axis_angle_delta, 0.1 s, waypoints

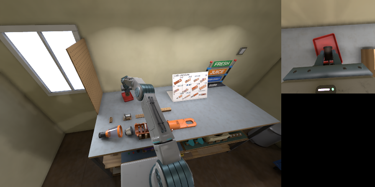R 830 144 872, 41 0 -91, 3 -100 1, 26. Base. Head -10 40. Camera 7 136 1528, 75 -13 -64, -17 -99 0

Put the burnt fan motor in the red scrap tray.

position: -0.1 0.0 -2.2; rotation: -0.13 -0.37 -0.92 0.4; gripper: 0.0
base: 0.0 0.0 0.0
head: -0.1 0.0
